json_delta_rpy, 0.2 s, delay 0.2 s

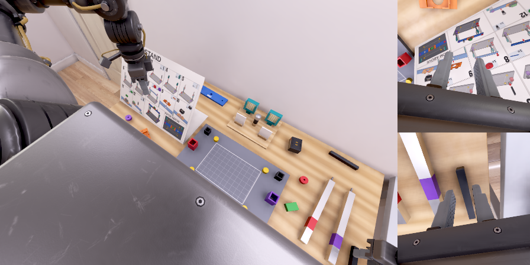R 339 -390 29, 0 0 -100, 3 -100 0, 28. L 355 467 195, 0 0 -100, 65 76 0, 34. Base. Camera 104 40 633, 41 30 -86, 59 -81 0

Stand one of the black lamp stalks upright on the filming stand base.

{"right": {"position": {"x": 0.1, "y": 0.2, "z": -11.4}, "rotation": {"roll": -0.2, "pitch": -0.1, "yaw": 0.0}}}
